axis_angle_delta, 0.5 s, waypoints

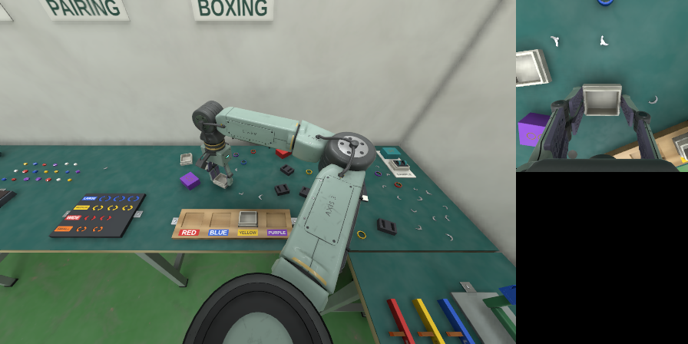R 681 134 32, 0 0 -100, -50 -86 0, 57. Base. Head 0 45. Camera 238 0 506, 71 0 -71, 0 -100 0

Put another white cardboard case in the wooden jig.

position: -5.8 -0.6 5.3; rotation: -0.01 -0.01 1.00 11.1; gripper: 5.5
base: 0.0 0.0 0.0
